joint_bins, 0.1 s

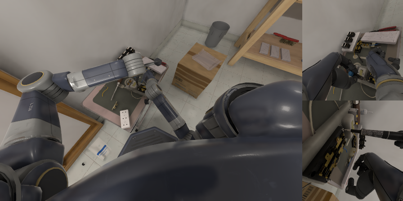R joints 75 -2 -96 104 -38 -52 -26, 513 -174 523, 47 -66 -59, 82 58 0, 13, tips 18 27 106, 18 67 108, 7 44 74, -10 40 66, -21 39 59. L joints 5 78 -87 94 41 -94 88, 473 -55 616, 1 2 -100, -100 -2 -1, 5, tips 13 -37 124, 23 -54 125, 6 -59 125, -10 -43 56, -22 -42 51. Torso joints 243. Camera 91 -19 1082, 42 -14 -90, -31 -95 0

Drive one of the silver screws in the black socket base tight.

129 127 128 128 128 128 126 35 128 128 128 128 128 128 128 128 128 128 128 128 128 128 128 113 132 128 107 140 109 161 0 129 128 127 128 129 128 128 128 128 128 128 128 128 128 128 127
